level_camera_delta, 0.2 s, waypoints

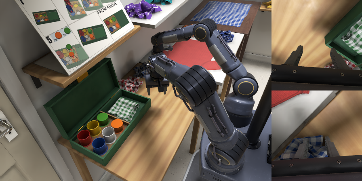R 89 784 1162, -1 100 3, 35 3 -94, 40. L 55 679 800, -1 97 26, -100 0 -1, 69. Base. Camera 802, -5 64 77, 100 8 0

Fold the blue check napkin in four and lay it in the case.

R500505500500500500500
